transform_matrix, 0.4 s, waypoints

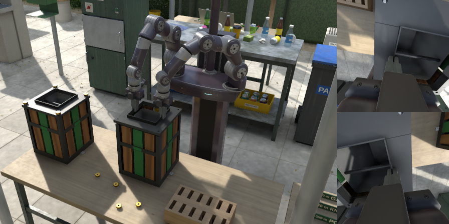R 393 -271 390, 0 0 -100, 0 -100 0, 3. L 393 -98 392, -1 0 -100, 0 -100 0, 3. Base. Camera 1749 567 1323, -78 -36 -51, -43 90 2
right matrix: 1.000 0.000 0.003 0.393 0.000 -1.000 -0.001 -0.271 0.003 0.001 -1.000 0.390; gripper: 0.003
left matrix: 1.000 -0.002 -0.005 0.393 -0.002 -1.000 0.003 -0.098 -0.005 -0.003 -1.000 0.392; gripper: 0.003
base: 0.000 0.000 0.000

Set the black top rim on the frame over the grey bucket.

right matrix: 1.000 0.001 0.004 0.392 0.001 -1.000 0.004 -0.271 0.004 -0.004 -1.000 0.382; gripper: 0.000
left matrix: 1.000 -0.003 -0.002 0.393 -0.003 -1.000 0.010 -0.098 -0.002 -0.010 -1.000 0.385; gripper: 0.000
